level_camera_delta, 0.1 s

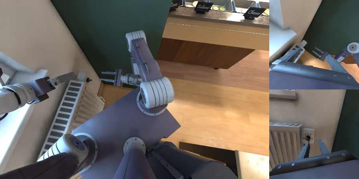R -220 717 377, -97 15 18, 13 -29 95, 36. L -315 442 218, 14 73 67, 93 -32 16, 110. Camera 1352, 0 93 36, 100 0 0

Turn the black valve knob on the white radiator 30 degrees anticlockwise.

R479520482519497509500 L500500500500500500500
